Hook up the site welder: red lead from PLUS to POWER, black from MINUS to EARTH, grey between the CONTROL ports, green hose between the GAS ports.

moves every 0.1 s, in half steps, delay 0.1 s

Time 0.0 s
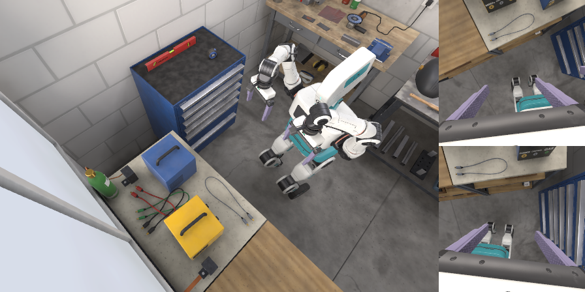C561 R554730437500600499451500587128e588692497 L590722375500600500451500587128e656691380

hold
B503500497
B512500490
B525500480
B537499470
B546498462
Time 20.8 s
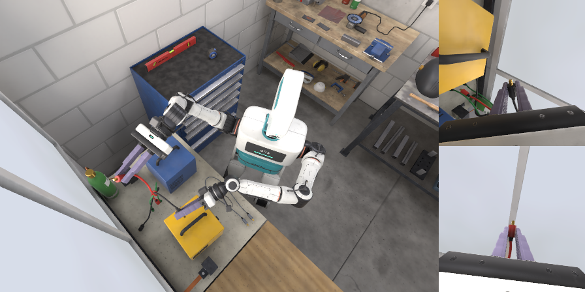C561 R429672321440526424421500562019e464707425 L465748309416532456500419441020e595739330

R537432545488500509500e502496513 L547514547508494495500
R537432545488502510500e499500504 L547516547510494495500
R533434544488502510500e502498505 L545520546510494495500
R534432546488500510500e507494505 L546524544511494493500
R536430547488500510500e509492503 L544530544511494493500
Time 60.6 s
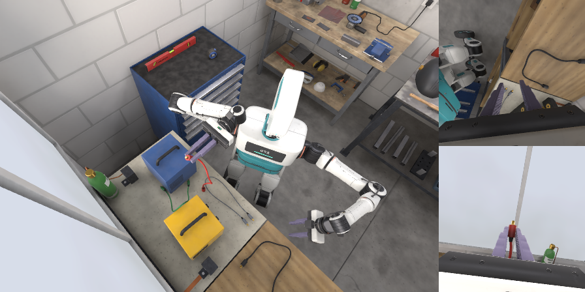C561 R478694349430509429429500570019e461711428 L596788303458591507483500401043e683750337

R503500491 L494500500 B499500493
R504500489500498500500 L494500500500502500500 B498500492
R507498488500496500500 L496500501 B498500490
R509498486 L496500501 B498500489
R509500482500496500500 L494500500 B498500488
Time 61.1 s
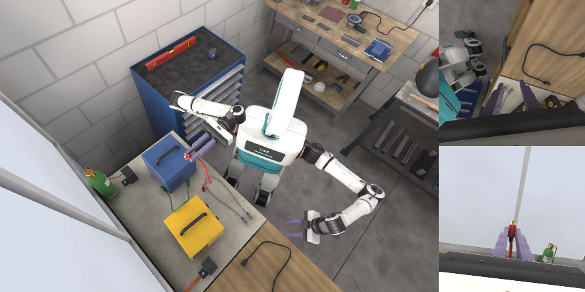C561 R477694350429509430429500571019e461711431 L591788304459591509479500402043e679750334

R509500480500496500500 L496500499500502500500 B497500487
R510500478500494500500 L496500499 B497500485
R513500477500494500500 L496500501 B497500484
R513500475500494500500 L496500501 B497500484
R515500471500494500500 L496500499 B497500483
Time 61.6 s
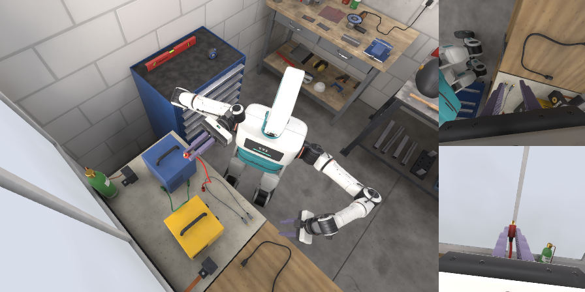C561 R476694351429509430430500572019e463711435 L584788305459591512473500404043e675750330

R517498470500494500500 L496500499500502500500 B497500482
R515500469499492502500 B496500481
R516500468499492502500 L497500501 B496500480
R518500468500492500500 L496500501 B496500479
R519500464500492500500 L496500501 B496500479
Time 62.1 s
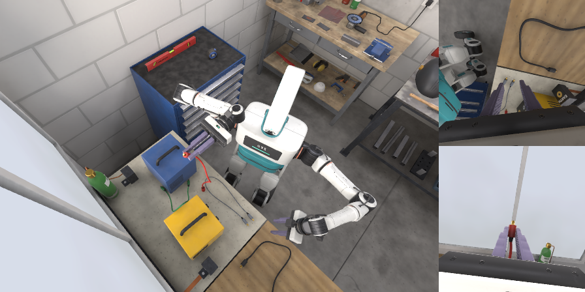C561 R475694352428508431431500572019e465710440 L575788306460591515466500406043e667749325

R520500463500492500500 B496500478
R520500463500490500500 L497498501 B496500477
R520498463500490500500 L498500499500502500500 B495500477
R521498461500490500500 L498500499 B495500477
R523500459500490500500 B496500476
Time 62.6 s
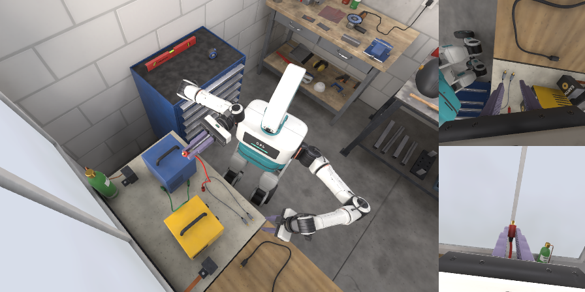C561 R475694353428509431431500573019e469709446 L565788310462591518457500410043e658749320

R522500457500490500500 L498500499 B496501476
R520500456500490500500 B495501476
R524500458500490500500 B495500476
R523500459498490499500 L499500502 B495500475
R521500459498490499500 B495500475
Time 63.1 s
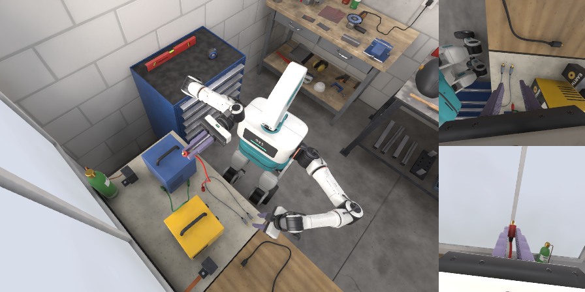C561 R475694353428509432431500573019e475709453 L554788314464591522448500415043e647749314

R522500457499490502500 B496500475
R524500458499490502500 B496500476
R522500457500490500500 L500500500 B495500476
R524498458500490500500 B495500476
R524498458500490500500 B496500477
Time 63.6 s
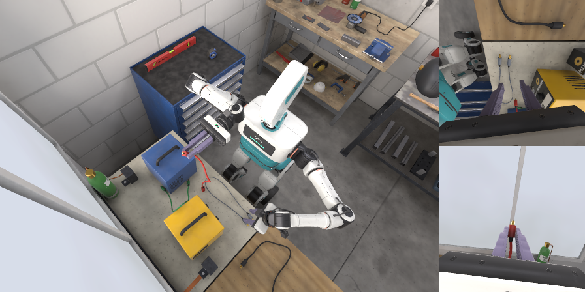C561 R474694353427509432432500573019e479708457 L545788319466591525441501419043e639749311

R522502457500490500500 L501500498 B496500477
R521502459500490500500 B496500477
R522498461500490500500 L502500501 B496500478
R522498461500490500500 L502500501 B496500479
R521500461500490500500 L503500497 B496500479
